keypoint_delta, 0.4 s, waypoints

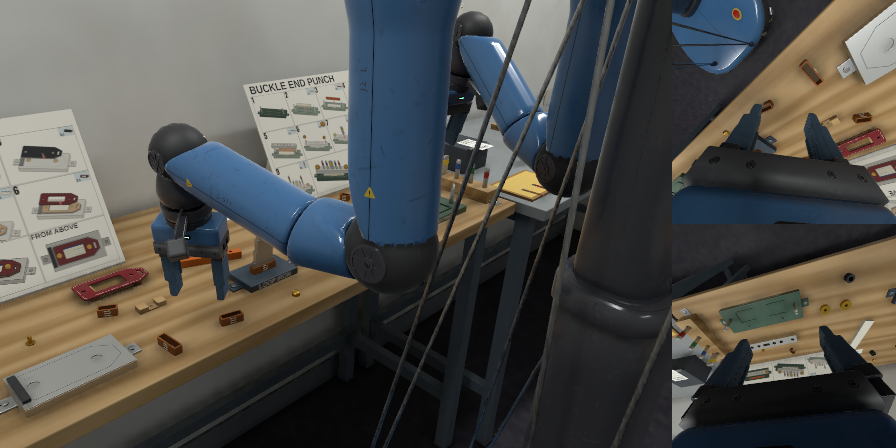R 212 328 1126, -17 97 19, -75 0 -67, 94. L -187 456 746, 3 99 15, -99 1 12, 61. Base. Camera 1380, 2 42 91, 100 -4 0

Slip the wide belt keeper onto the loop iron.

R500500500499500500499500500 L451515460540496546511498470
